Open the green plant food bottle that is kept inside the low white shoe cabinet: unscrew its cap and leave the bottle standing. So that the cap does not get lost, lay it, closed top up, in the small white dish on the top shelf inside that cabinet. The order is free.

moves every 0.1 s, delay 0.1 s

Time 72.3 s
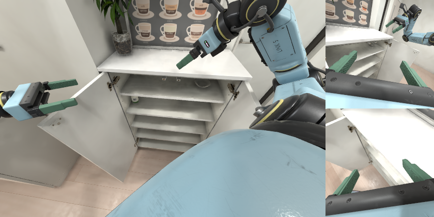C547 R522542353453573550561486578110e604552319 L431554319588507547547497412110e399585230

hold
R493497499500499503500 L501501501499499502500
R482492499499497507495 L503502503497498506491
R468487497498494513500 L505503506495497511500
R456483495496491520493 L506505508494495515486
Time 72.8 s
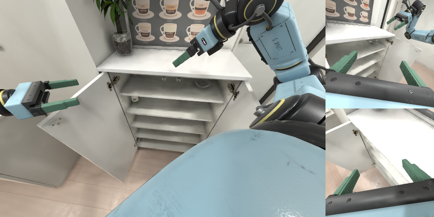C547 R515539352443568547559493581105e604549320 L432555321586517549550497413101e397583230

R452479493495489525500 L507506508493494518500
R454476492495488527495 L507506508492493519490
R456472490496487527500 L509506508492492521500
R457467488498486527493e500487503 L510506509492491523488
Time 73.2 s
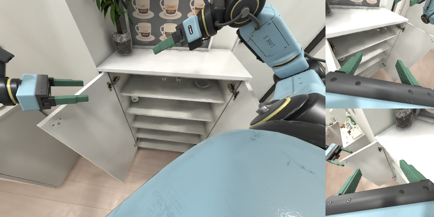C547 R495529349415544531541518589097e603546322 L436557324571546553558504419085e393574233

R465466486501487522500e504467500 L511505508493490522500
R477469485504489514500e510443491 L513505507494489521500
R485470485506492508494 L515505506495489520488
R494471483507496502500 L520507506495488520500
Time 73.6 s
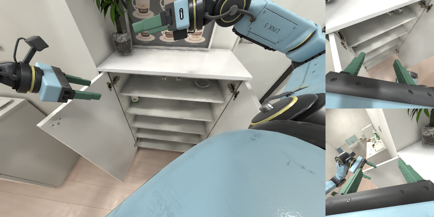C547 R483515343404522517522520596084e606523318 L441560328543570557567517428061e392564240

R503471481508498498497 L523509507496487521495
R507475481505499498500 L520507507498489517500
R506481483502500499500 L514505505500492512500
R502490489500500499500 L506503502500496506500
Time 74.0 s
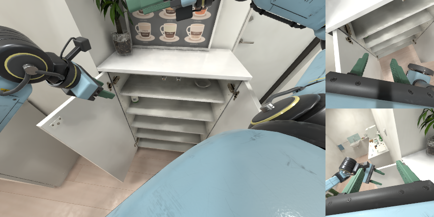C547 R485505335404523518521512597081e607516314 L449563330515579560572533439056e397557250

L502501500
hold
hold
R501501501500503498500
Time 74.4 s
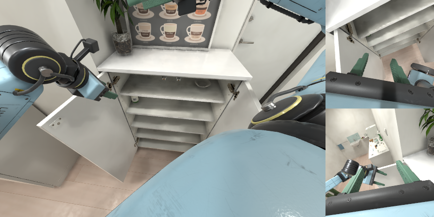C547 R485504334404524517521513597081e607515314 L450563330513579560572534440056e398556251

R501501501500506495500
R501502502499509492500
R501503503498512491500
R501503503497514490500
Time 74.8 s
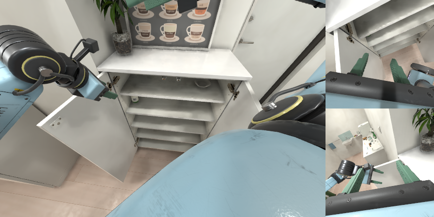C547 R485505335410534529535511593081e607501307 L450563330513579560572534440056e398556251

R502502503497514489500
R503503503496514489500
R503503503496514490500
R504503504495514490500
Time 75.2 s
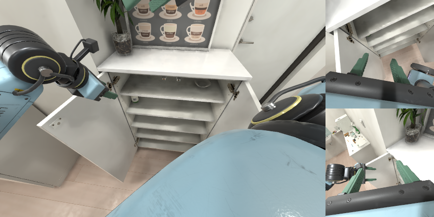C547 R486506336425549544555510583081e600483296 L450563330513579560572534440056e398556251

R506505505494514491500e484478489
R512511509495511496500e498498502
R518517514497507501500e513516507 Le502503501
R520517515500499507500e526536513
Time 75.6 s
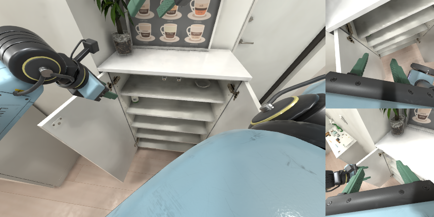C547 R492511340436557552568512572081e599481295 L450563330513579560572534440056e398557251

R517514513503493512500
R513512509504490513500
R510511507503489512500e525560513
R507510506502488512500e518543500
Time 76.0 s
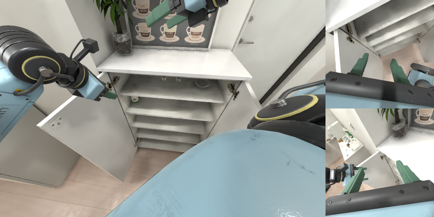C547 R498516345421542544555519581081e612507302 L450563330513579560572534440056e398557250

R506511506502488511500
R504513509501487509500
R498516511500486506500
R487516509500489498500
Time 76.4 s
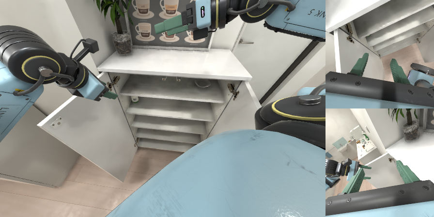C547 R499521348408529527535524591081e616520303 L450563330513579560572534440056e398557251

R476513504501493488500
R472510502501496483500
R474506504501499483500e445547561
R480504505501501487500e446535546
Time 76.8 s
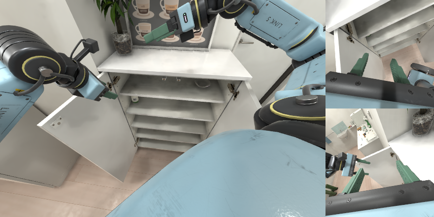C547 R488526350414547521532517593081e600536326 L450563330513579560572534440056e398557251

R484502501501501490500e458517530
R491502499500500493500e476507516
R497500499e490501506
hold
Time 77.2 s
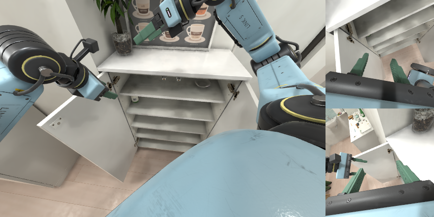C547 R484527350420556521534513593081e588541335 L450563330513579560572534440056e399557251

R500500500
hold
Re495506502
Re488517505
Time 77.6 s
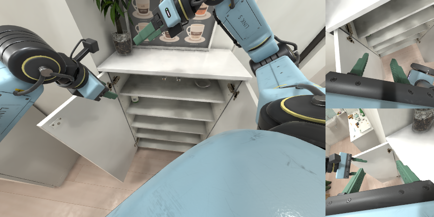C547 R484527350420556521534513593081e587542335 L450563330513579560572534440056e398557251

Re483521506
R500500500501500500500e477525507
Re472526507
Re470526506
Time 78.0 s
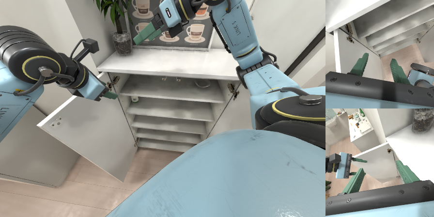C547 R484526350420556521534513593081e577552338 L450563330513579560572534440056e398557251

Re466525505
R500500501e465524503
Re463521502
Re460519501
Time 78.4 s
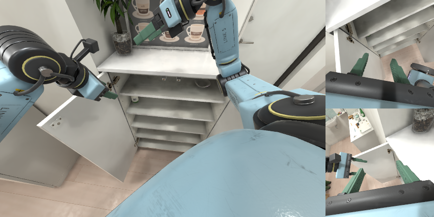C547 R484527351420556521534513593081e562563340 L450563330513579560572534440056e398557251

Re469514500
hold
hold
hold
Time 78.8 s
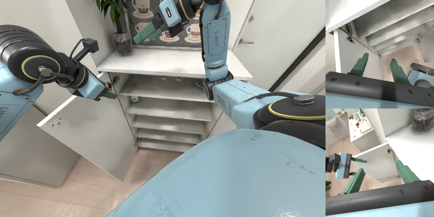C547 R484527350420556521534513593081e554566340 L450563330513579560572534440056e398557251

R499501500 L500502500
R499505500e499506500 L499506500e500505500
R500510500e499511500 L500510500e500511500
R500515500e499516500 L500515500e500515501
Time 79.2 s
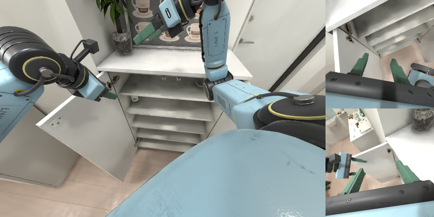C547 R484527350420556521534513593081e554567340 L450564330513579560572534440056e398557251

R500519500e500519500 L500519500e500519500
R500523500e501523499 L500523500e500522500
R500526500e502526498 L500526500e500524499
R500525500e502525498 L500525500e500523499
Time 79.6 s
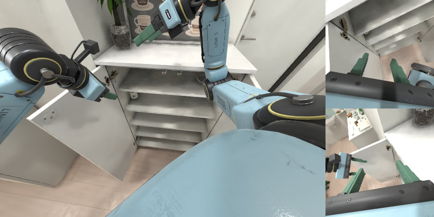C547 R484528350420556521534513593081e555568339 L450565330513579560572534440056e398558250

R500522500e501522499 L500522500e500521500
R500520500e500520500 L500520500e500520500
R500519500e500519500 L500519500e500519500
R500518500e500519500 L500518500e500519500
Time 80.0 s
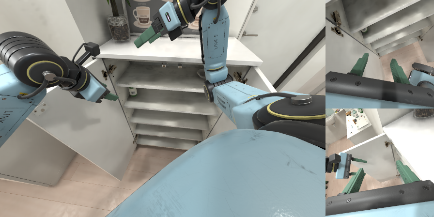C547 R484529351420556521534513593081e555568339 L450565330513579560572534440056e398558250

R500518500e500518500 L500518500e500518500
R500518500e500518500 L500518500e500518500
R500519500e500519500 L500518500e500518500
R500519500e500519500 L500518500e500518501
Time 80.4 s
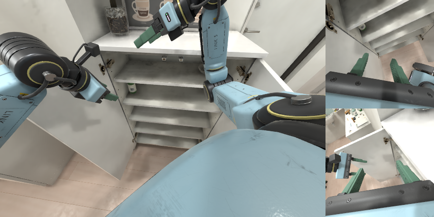C547 R484529351420556521534513593081e555568339 L450565330513579560572534440056e398559250

R500518500e500519501 L500518500e500519501
R500519500e500520501 L500520500e500520500
R500521500e500521500 L500522500e500521500
R500522500e500522499 L500522500e500521500
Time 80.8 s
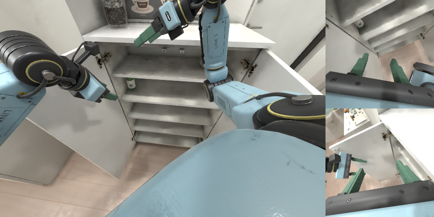C547 R484528351420556521534513593081e555568339 L450565330513579560572534440056e398558250

R500520500e500520500 L500519500e500520500
R500519500e500519501 L500519500e500519501
R500521500e500521500 L500521500e500521500
R500521500e500521500 L500521500e500521500
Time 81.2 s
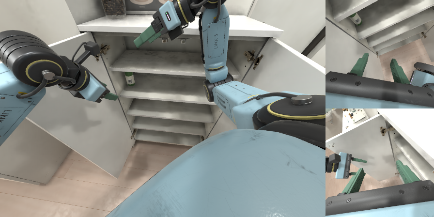C547 R484528351420556521534513593081e555568339 L450565330513579560572534440056e398558250

R500520500e500520500 L500520500e500520500
R500519500e500520500 L500520500e500520500
R500520500e500520500 L500520500e500520500
R500518500e499518501 L500518500e500519501
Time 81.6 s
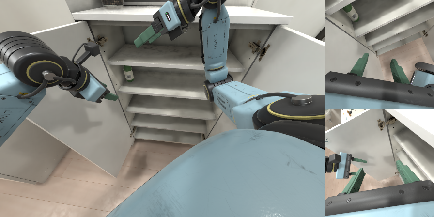C547 R484528351420556521534513593081e555568339 L450565330513579560572534440056e398558250

R500514500e498515503 L500514500e501517502
R500509500e498510502 L500509500e501511502
hold
hold
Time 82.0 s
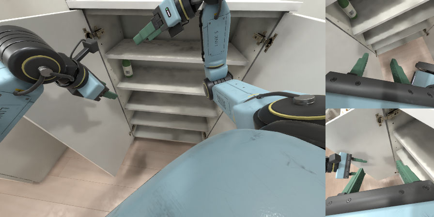C547 R484526350420556521534513593081e554566340 L450563330513579560572534440056e399557251

R501504501501499503500e508507496 L500501500501504503500
R502507502502497507500e515517491 L500502500501508506500
R504509503504496511500 L500501500501509507500
R505511504505495513497 L500500500501509507500
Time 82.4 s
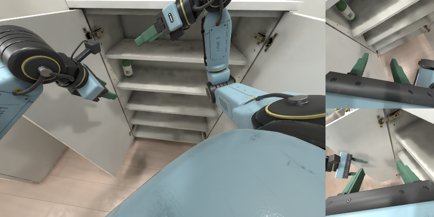C547 R485528351414547520529513595081e559573336 L450563330513579560564539434056e398556250

R506514504505494515500 L500500500501509507500
R506517505505495516500 L500500500502509507500
R506524508506499516500 L500500500502510507500
R506533511506503515500 L499500500501510507500
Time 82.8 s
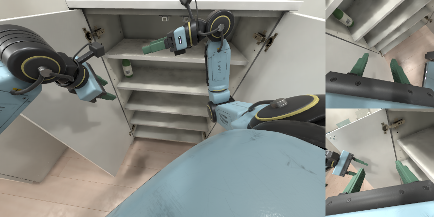C547 R487536354405525518520510597078e560592321 L450563330513579560549547427056e397554250

R505541514506508512500e493545442 L500500500501509507500
R504545515506513509497e490539439 L500501500501509507500
R502545515505515506500e490531441 L500501500502509507500
R502546515504516504500e489524444 L500500500502509507500
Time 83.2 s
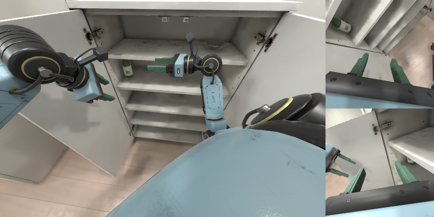C547 R489555360407508535535505594075e557609296 L450563330513579560533553422056e396552250

R501546515503517503500 L500500500501509507500
R501544514503517502500 L500500500501509506500
R501543513503517502500 L500500500501509506500
R501541512503516501500 L500500500501509507500
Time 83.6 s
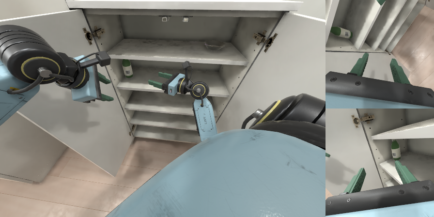C547 R490575366418503557557502582075e550615274 L450563330513579560517558420056e395550250

R501532510503513501500 L500500500501509507500
R501523507502509501500 L500500500502509507500
R501512503 L500500500501506504500
R500504501500501500500
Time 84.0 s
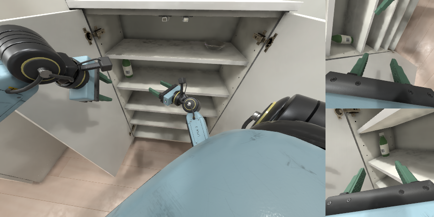C547 R490585369427500568568501573075e546615265 L450563330513579560502560420056e394549249

hold
L500500500
R499500501
R494503509 L500500500501503503500
R488506518500500500497 L500500500501507505500
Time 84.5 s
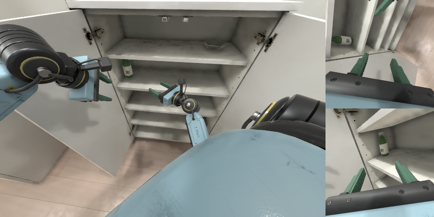C547 R490586370427500568568501573075e545615266 L450563330513579560501560420056e394549249

R480506526 L500500500501508506500
R474505532 L500501500501508506500
R471503534500499500500e477494533 L500501500501508506500
R470502533 L499500500501508506500
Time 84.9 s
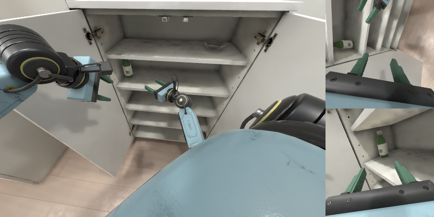C547 R480588383426500568568501574072e538614279 L450563330513579559486561422056e393547249

R469501532 L500499500501508506500
R470501533500500499497 L500500500501508506500
R470501533 L500500500501507505500
R470500532500500500496 L500500500501507505500
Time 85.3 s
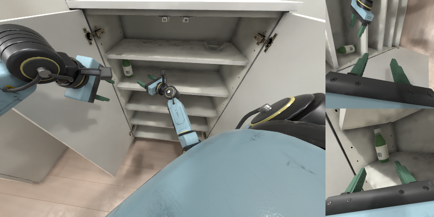C547 R467588397426500567567500574069e530609293 L450563330513579559471560426056e393546249

R469500532 L500500500502508506500
R471501531 L500500500502508506500
R475500527e482480526 L499500500501508506500
R483500520 L500500500501507505500
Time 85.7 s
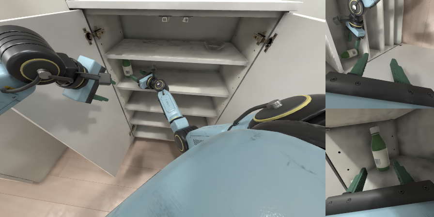C547 R455588411426499567567500574067e523601306 L450563330513579560458559431056e392544248

R490500510 L500500500500504503500
L500500500500502501500
R500501500
L500501500500500500500
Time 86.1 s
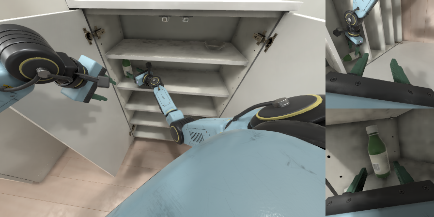C547 R451588415426499567567500574067e521598309 L450563330513579560452558434056e392544248

hold
R500500500
hold
R496500503 L500500499500501501500
R491500507 L500500500501504503500
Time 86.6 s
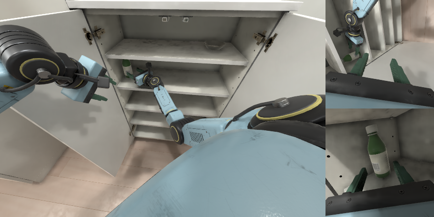C547 R450588415426500567567500574067e520598310 L450563330513579560451557434056e392544248

R487500511 L500500500501506505500
R485500513 L500499500501507506500
R484500514 L500499500501507505500
R484500514 L500500500501507505500
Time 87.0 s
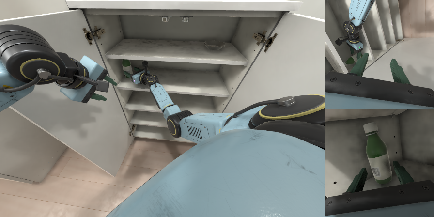C547 R444588421426499567567500574067e517591316 L450563330513579560440554441056e392542248

R484500514 L500500500501507505500
R486500513 L500500500501507505500
R489501509 L500500500501505504500
hold
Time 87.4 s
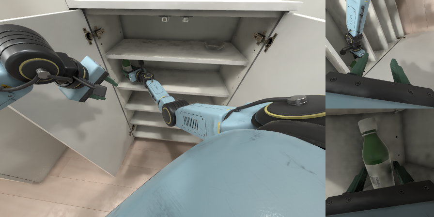C547 R438588426426499567567500574067e512582322 L450563330513579560431550448056e392541248

hold
R500500500
R500500500499500499460
R500500500500500500460
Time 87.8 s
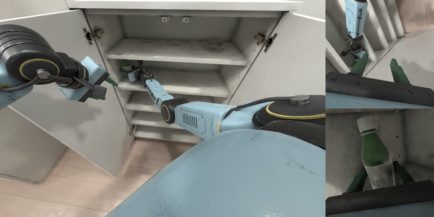C547 R438588426426500567567500574064e512582322 L450563330513579560431550448056e392541248

R500500500500500500460
R500500500500500500460
R500500500500500500490
R500500500500500500490
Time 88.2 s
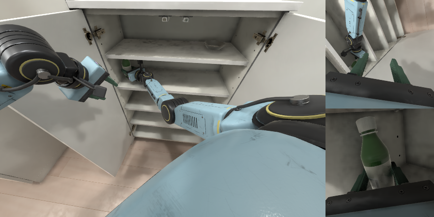C547 R438588426426500567567500574053e512582322 L450563330513579560431550448056e392541248

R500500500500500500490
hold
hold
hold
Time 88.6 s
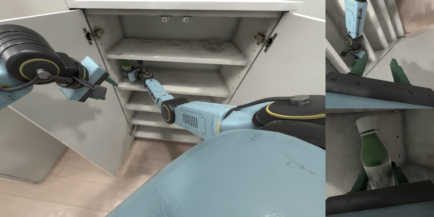C547 R438588426426500567567500574053e512582322 L450563330513579560431550448056e392541248

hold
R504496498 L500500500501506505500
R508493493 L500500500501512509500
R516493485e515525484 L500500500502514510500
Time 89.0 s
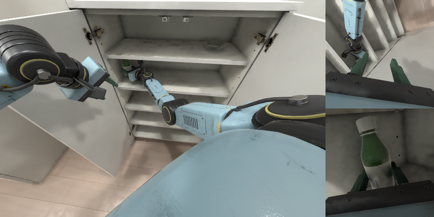C547 R440587425426500567567500574053e514585321 L450563330513579559423546455056e391540248

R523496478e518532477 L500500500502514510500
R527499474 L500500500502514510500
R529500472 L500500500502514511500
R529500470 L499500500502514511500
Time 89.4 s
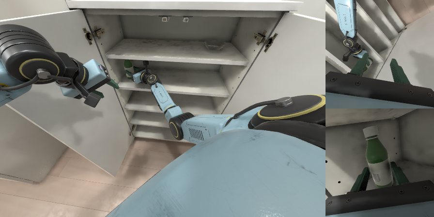C547 R451586414426500567567500574054e522598309 L450563330513579559410534474056e391538248

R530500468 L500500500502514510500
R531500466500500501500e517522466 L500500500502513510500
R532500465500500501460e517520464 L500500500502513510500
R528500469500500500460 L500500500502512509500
